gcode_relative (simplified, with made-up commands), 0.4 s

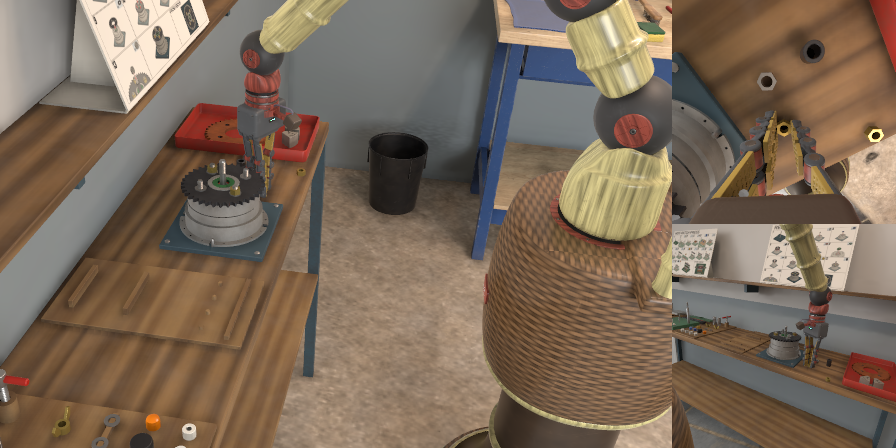R 649 -159 22, 0 0 -100, -49 -87 0, 16. Base. Camera 373 1166 800, 7 -84 -54, -99 -12 6

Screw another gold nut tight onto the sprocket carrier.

G91 G1 X0.4 Y1.7 Z30.1 A0.0 B-0.2 C0.5 S10.6
